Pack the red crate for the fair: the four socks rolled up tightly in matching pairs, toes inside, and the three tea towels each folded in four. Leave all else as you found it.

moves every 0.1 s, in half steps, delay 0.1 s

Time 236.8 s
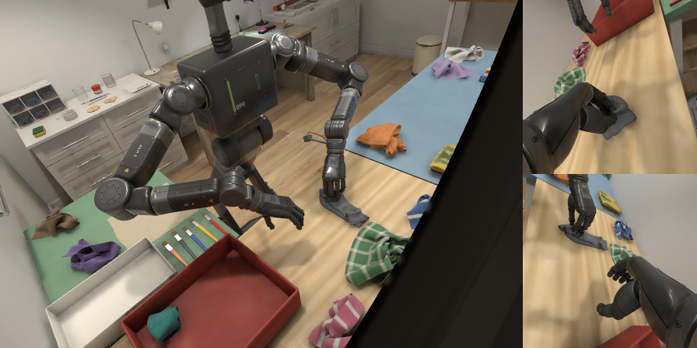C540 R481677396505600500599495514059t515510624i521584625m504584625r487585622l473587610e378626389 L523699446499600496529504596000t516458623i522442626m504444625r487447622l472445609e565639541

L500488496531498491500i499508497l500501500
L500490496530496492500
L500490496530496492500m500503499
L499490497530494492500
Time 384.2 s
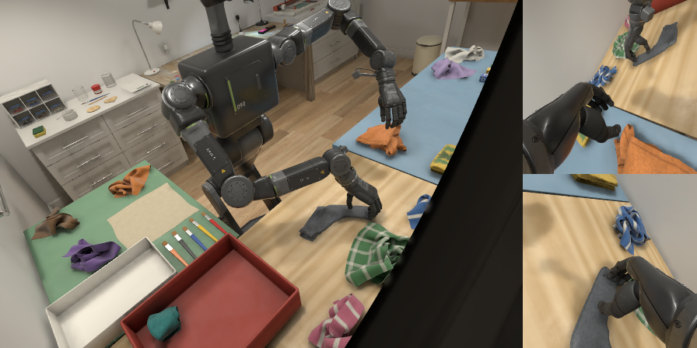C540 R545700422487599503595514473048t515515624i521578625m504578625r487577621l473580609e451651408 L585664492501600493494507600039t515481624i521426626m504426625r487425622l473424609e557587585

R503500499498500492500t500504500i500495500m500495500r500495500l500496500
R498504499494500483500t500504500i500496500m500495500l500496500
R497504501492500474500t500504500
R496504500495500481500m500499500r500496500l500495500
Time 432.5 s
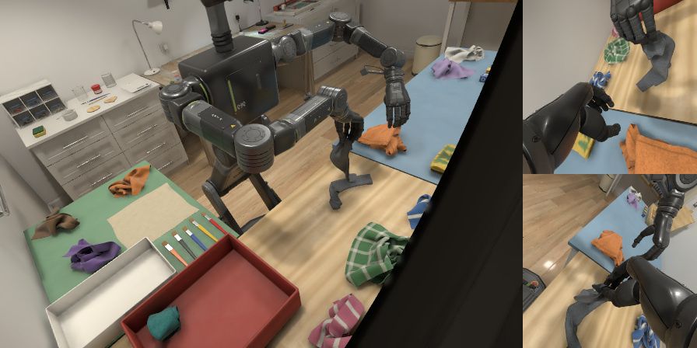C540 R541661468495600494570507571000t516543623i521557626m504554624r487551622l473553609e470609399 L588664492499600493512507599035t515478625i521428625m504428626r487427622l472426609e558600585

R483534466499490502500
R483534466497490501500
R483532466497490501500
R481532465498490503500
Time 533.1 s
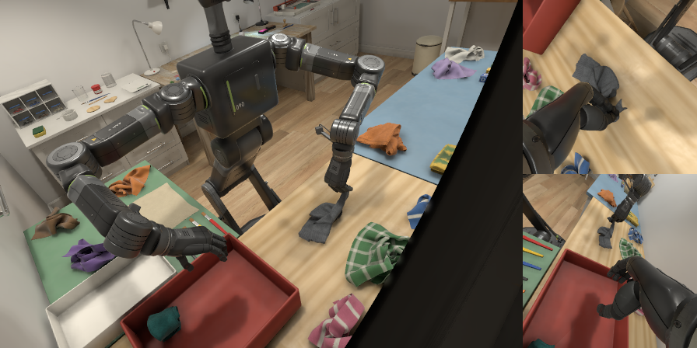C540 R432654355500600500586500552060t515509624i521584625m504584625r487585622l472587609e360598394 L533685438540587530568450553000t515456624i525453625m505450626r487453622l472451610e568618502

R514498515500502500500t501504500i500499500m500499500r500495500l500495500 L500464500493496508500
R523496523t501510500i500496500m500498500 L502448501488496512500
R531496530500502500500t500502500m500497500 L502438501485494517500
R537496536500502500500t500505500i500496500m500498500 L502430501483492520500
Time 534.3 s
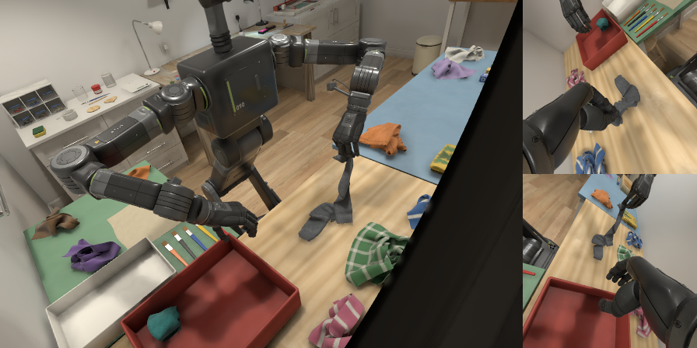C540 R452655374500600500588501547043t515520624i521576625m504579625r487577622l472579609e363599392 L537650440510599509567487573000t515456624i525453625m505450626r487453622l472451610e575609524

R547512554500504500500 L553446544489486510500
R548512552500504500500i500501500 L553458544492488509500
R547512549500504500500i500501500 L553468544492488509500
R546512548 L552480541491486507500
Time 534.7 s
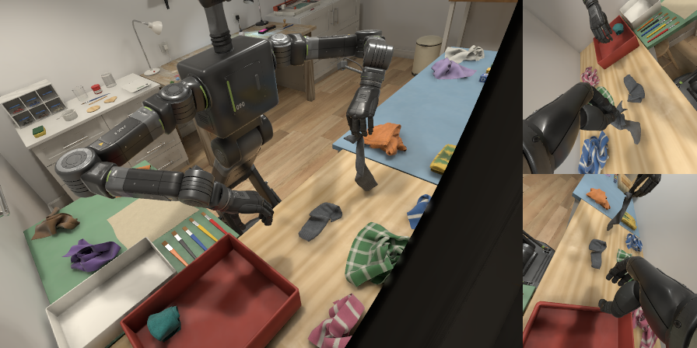C540 R463658385500600500590500543043t515518624i521576625m504577625r487577622l472579609e367601389 L547639448503600502560497580000t515456624i525453625m505450626r487453622l472451610e576606539

R544512547498502499500 L552486541493486503500
R545512546501504498500 L551490543496486502500
R543510545 L555492545496486502500
R543510545500502500500e542508481 L557494546496486502500e487486557
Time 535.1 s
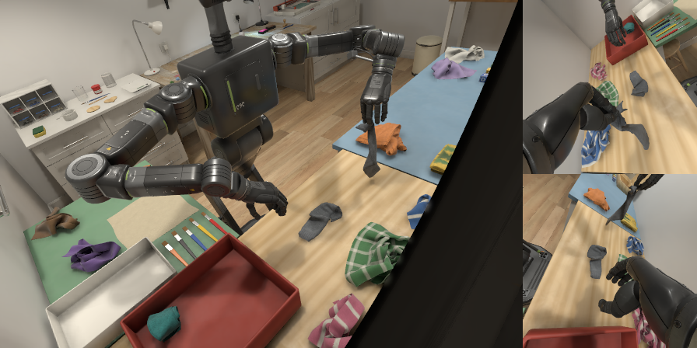C540 R472661395500600500591500541044t515518624i521576625m504577625r487577622l472579609e375604384 L558635456499600497552503586000t515456624i525453625m505451626r487453622l472451610e574605552

R541512544498502499500e545504480 L557494548496488502500
R539512540e543512484 L554494546496488502500
R534510537e539512486 L550496542496490502500
R523508528500502500500e531510491 L539498533496492502500
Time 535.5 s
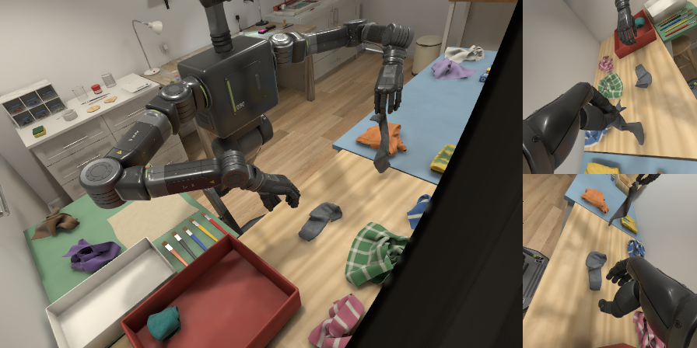C540 R481663404500600499592500540044t515518624i521576625m504577625r487577622l472579609e384606380 L570634466498600494543507590000t515455624i525453625m505451626r487453622l472451610e570602564

R516504519 L528498524497494501500
R507502511 L513498513500496500500
R501500503
hold
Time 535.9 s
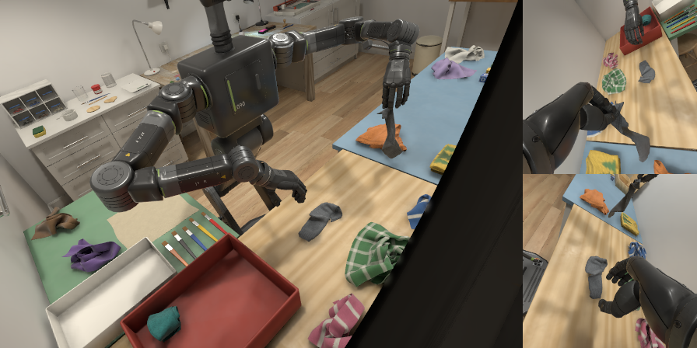C540 R485665409500600499592500539044t515518624i521576625m504577625r487577622l472579609e389607379 L577634472497600492539509592000t515455624i525453625m505451626r487453622l472451610e568601569

hold
hold
hold
R499500497 L497498498
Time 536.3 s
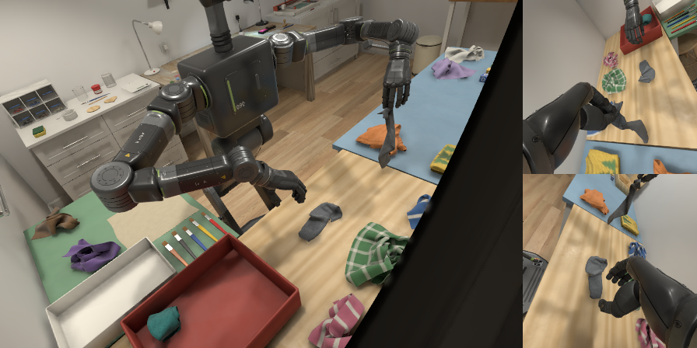C540 R485665409500600499592500539044t515518624i521576625m504577625r487577622l472579609e389607379 L577634471497600492538509592000t515455624i525453625m505451626r487453622l472451610e568601569

R498500496
hold
L498498499
hold
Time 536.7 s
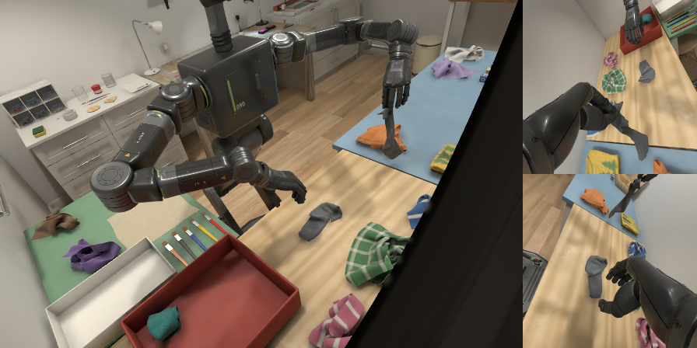C540 R485665408500600499592500539044t515518624i521576625m504577625r487577622l472579609e389607379 L577634471497600492538509592000t515455624i525453625m505451626r487453622l472451610e568601568

hold
hold
hold
hold
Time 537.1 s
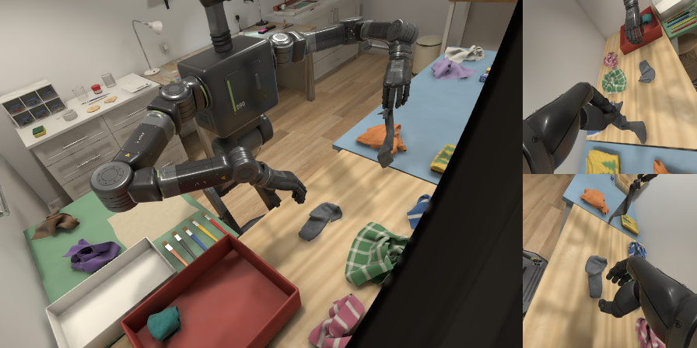C540 R485665408500600499592500539044t515518624i521576625m504577625r487577622l472579609e389607379 L577634471497600492538509592000t515455624i525453625m505451626r487453622l472451610e568601568

hold
hold
hold
hold
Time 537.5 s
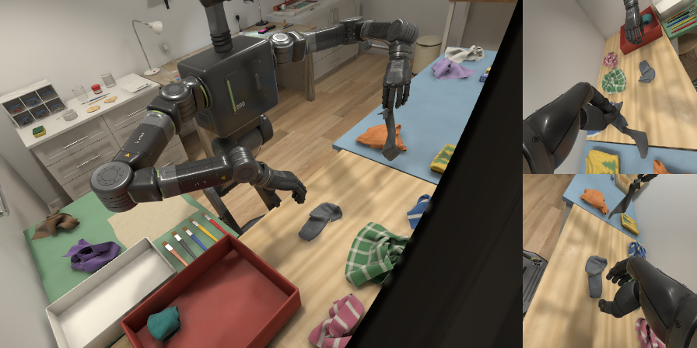C540 R485665408500600499592500539044t515518624i521576625m504577625r487577622l472579609e389607379 L577634471497600492538509592000t515455624i525453625m505451626r487453622l472451610e568601568

hold
hold
hold
hold
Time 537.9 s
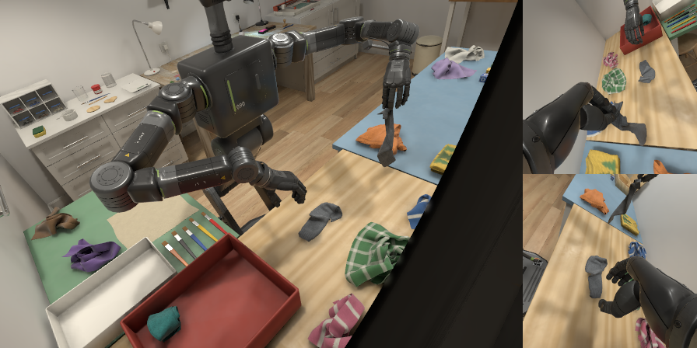C540 R485665408500600499592500539044t515518624i521576625m504577625r487577622l472579609e389607379 L577634471497600492538509592000t515455624i525453625m505451626r487453622l472451610e568601568

hold
hold
hold
hold
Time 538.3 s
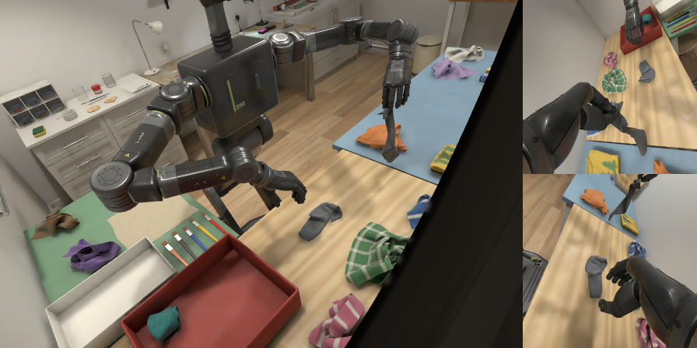C540 R485665408500600499592500539044t515518624i521576625m504577625r487577622l472579609e389607379 L577634471497600492538509592000t515455624i525453625m505451626r487453622l472451610e568601568

hold
hold
hold
hold
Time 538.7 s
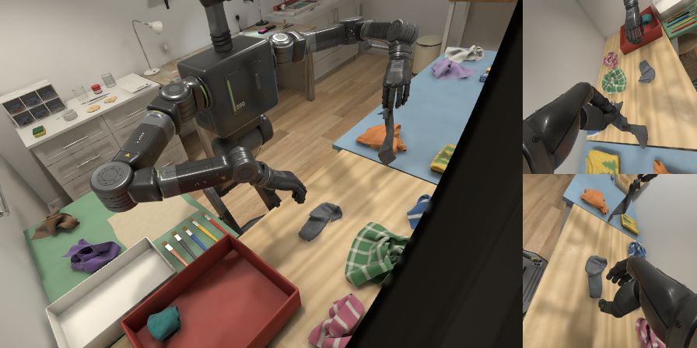C540 R485665408500600499592500539044t515518624i521576625m504577625r487577622l472579609e389607379 L577634471497600492538509592000t515455624i525453625m505451626r487453622l472451610e568601568

hold
hold
hold
hold
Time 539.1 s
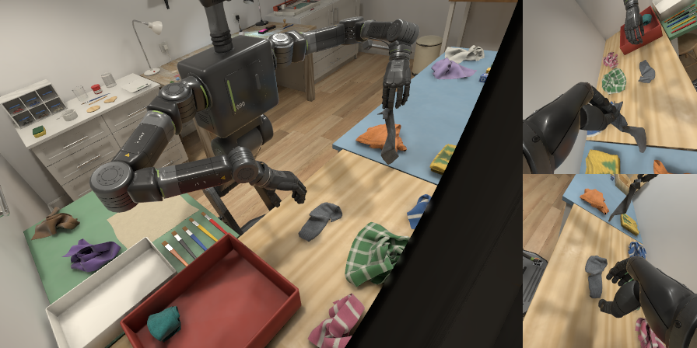C540 R485665408500600499592500539044t515518624i521576625m504577625r487577622l472579609e389607379 L577634471497600492538509592000t515455624i525453625m505451626r487453622l472451610e568601568

hold
hold
hold
hold
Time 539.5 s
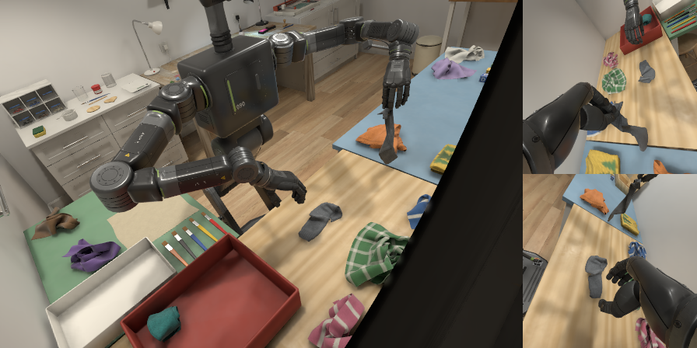C540 R485665408500600499592500539044t515518624i521576625m504577625r487577622l472579609e389607379 L577634471497600492538509592000t515455624i525453625m505451626r487453622l472451610e568601568

hold
hold
hold
hold
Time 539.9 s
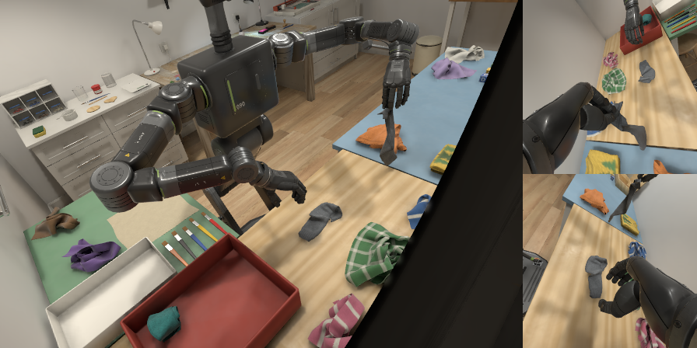C540 R485665408500600499592500539044t515518624i521576625m504577625r487577622l472579609e389607379 L577634471497600492538509592000t515455624i525453625m505451626r487453622l472451610e568601568

hold
hold
hold
hold
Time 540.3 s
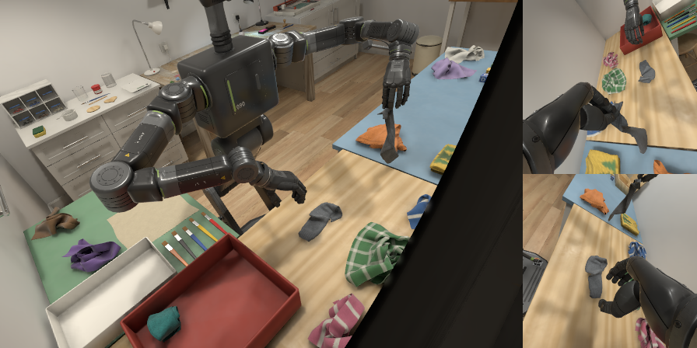C540 R485665408500600499592500539044t515518624i521576625m504577625r487577622l472579609e389607379 L577634471497600492538509592000t515455624i525453625m505451626r487453622l472451610e568601568

hold
hold
hold
hold
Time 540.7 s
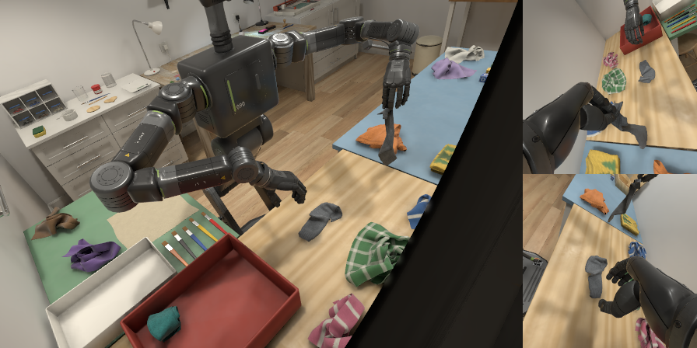C540 R485665408500600499592500539044t515518624i521576625m504577625r487577622l472579609e389607379 L577634471497600492538509592000t515455624i525453625m505451626r487453622l472451610e568601568

hold
hold
hold
R510504503501498498500t500501500i500499500m500499500r500499500l500499500
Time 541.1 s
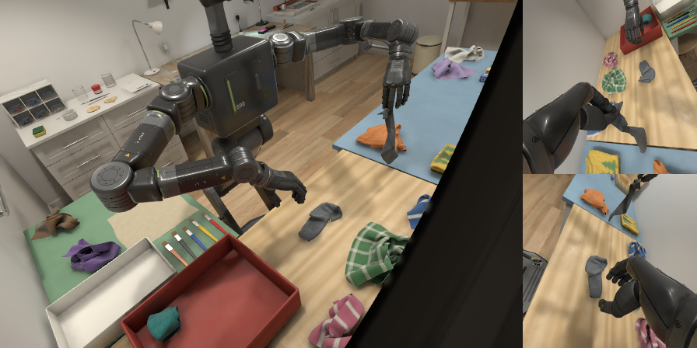C540 R485665408500600499592500539044t515518624i521576625m504577625r487577622l472579609e389607379 L577634471497600492538509592000t515455624i525453625m505451626r487453622l472451610e568601568

R522510506501496498500t500504500i500498500
R536516510501492498500t500501500i500499500
R544522512501490498500
R550528514501490498500t500498500
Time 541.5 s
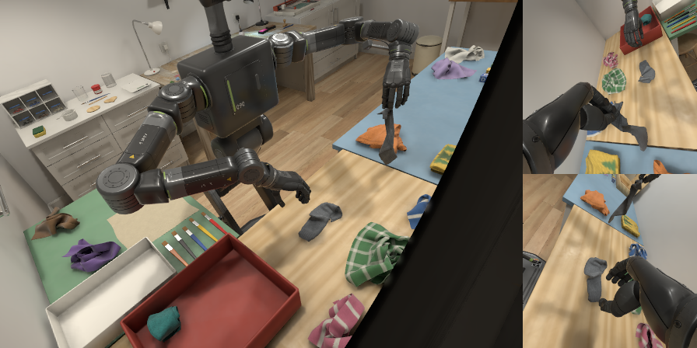C540 R490667409501600500591499542040t515520624i521575625m504576625r488576622l472578609e394609378 L577634471497600492538509592000t515455624i525453625m505451626r487453622l472451610e568601568

R552530515501488498500
R552532515499488497500
R552534515499488497500
R550534514502490497500
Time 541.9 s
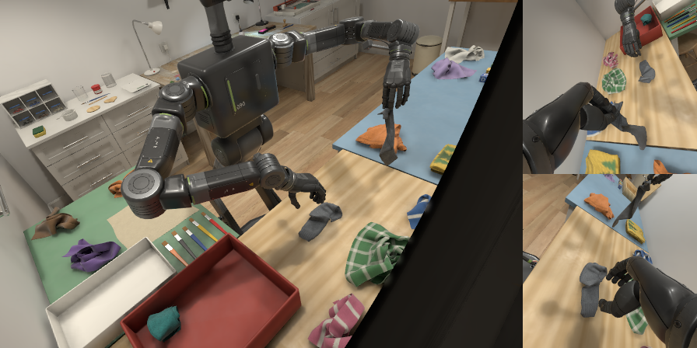C540 R501674412502600501587498550042t515518624i521575625m504576625r488576622l472578609e406615377 L577634471497600492538508592000t515455624i525453625m505451626r487453622l472451610e568601568

R551534512502490497500e554520504
R549536511502492497500
R548538510500492496500
R543538510500492496500
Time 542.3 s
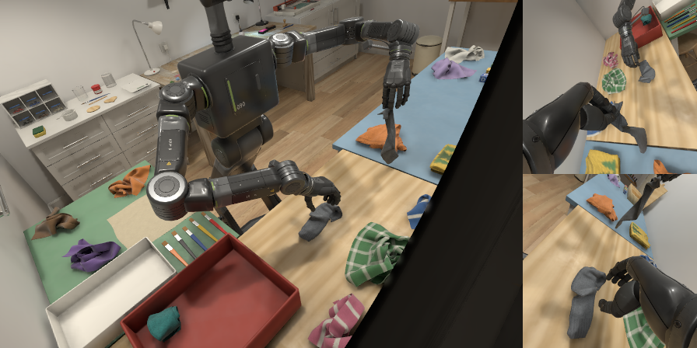C540 R512682415503600502583496556042t515518624i521575625m504576625r488576622l472578609e419620378 L577634471497600492538508592000t515455624i525453625m505451626r487453622l472451610e568602568

R537532508502494497500
R528526508502496497500
R519518504
R508508502
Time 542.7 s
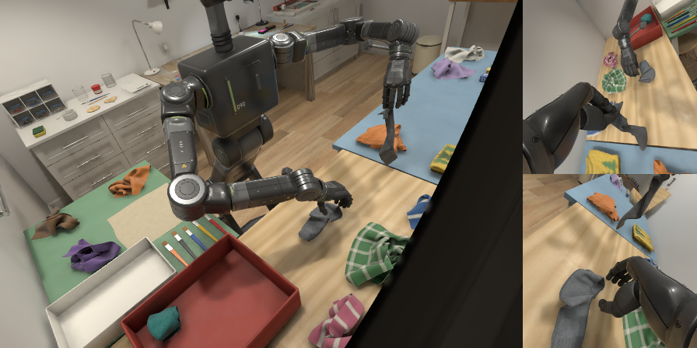C540 R521689417505600504580494560042t515518624i521575625m504576625r488576622l472578609e427625381 L577634471497600492538509592000t515455624i525453625m505451626r487453622l472451610e568602568

hold
hold
hold
hold
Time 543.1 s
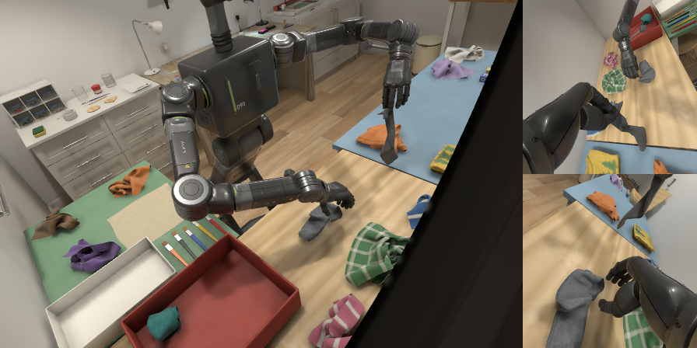C540 R522691418506600504580493560042t515518624i521575625m504576625r488576622l472578609e428626381 L577634471497600492538509592000t515455624i525453625m505451626r487453622l472451610e568602568

hold
R497498498
hold
hold
R497498501
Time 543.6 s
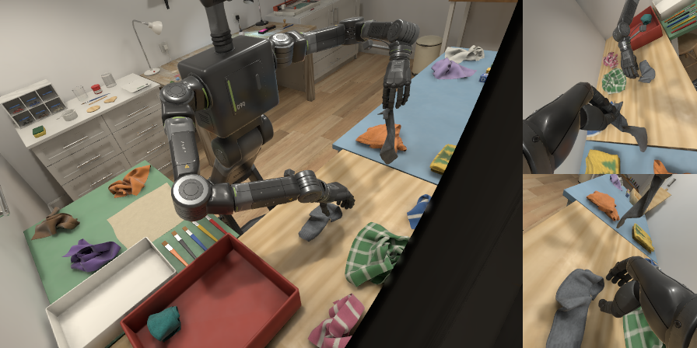C540 R522690417506600504580493560042t515518624i521575625m504576625r488576622l472578609e428626381 L577634471497600492538509592000t515455624i525453625m505451626r487453622l472451610e568602568

hold
hold
hold
R497504501500498500500
R497512501
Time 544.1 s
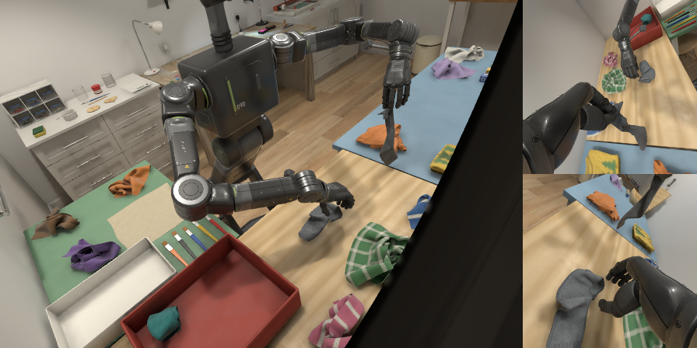C540 R522691417506600504580493560042t515518624i521575625m504576625r488576622l472578609e428626381 L577634471497600492538509592000t515455624i525453625m505451626r487453622l472451610e568602568

R498518499500498500500
R500524500
R499528502499498502500
R499530502
